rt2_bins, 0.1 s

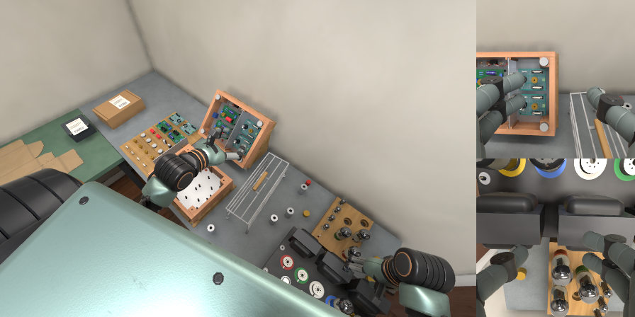R 312 -288 989, 0 1 -100, 21 98 1, 51, tips 0 -35 145, 12 33 146, -12 34 147. L 471 219 1193, 90 -20 -38, -25 -96 -10, 59, tips 0 39 146, 12 -37 147, -12 -37 147. Base. Camera 115 31 1681, 51 24 -83, 43 -90 0

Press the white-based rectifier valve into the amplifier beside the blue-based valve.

0 144 125 125 128 128 97 150 128 128 128 128 128 128 128 128 128 128 128 128 128 128 128 135 128 128 128 128 128 128 128 128 128 128 128 128
